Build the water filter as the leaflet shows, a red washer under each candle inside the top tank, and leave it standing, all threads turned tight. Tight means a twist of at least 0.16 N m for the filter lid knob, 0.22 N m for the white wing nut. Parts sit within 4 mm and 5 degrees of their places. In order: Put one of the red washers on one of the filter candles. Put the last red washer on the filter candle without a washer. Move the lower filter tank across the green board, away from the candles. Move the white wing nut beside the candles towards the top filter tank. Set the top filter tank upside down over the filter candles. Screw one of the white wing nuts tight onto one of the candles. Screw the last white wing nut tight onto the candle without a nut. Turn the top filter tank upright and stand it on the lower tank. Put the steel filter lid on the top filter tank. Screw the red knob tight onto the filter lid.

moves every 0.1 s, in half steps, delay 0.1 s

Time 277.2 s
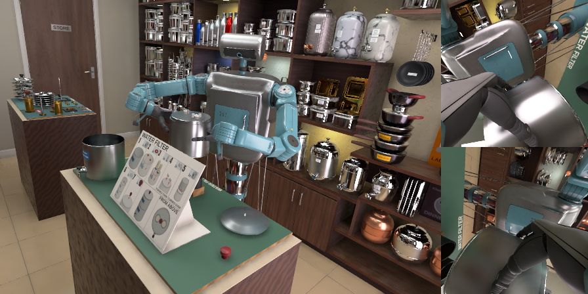C519 R459592565573546449558499582076t516484620i515606624m506543574e407566636 L489592543423533555442500418076t515516622i515392623m507457575e574591523

Lt493467505i498530506m499499502 B498491485
Li498531506 B498492485
Rm500502507 Lt493466505 B498492486
Li498531506 B498493488
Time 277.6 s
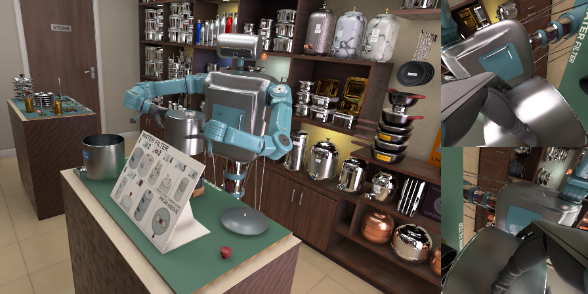C519 R453592572570546446561499579076t516483620i515605624m506543574e405566645 L482592548426533558438500421076t515515622i515393623m506457575e565591524

Lt493465505i498532506 B498495490
B499496493
Lt493464505 B499497495
Ri498487503 Li498533505m500499501
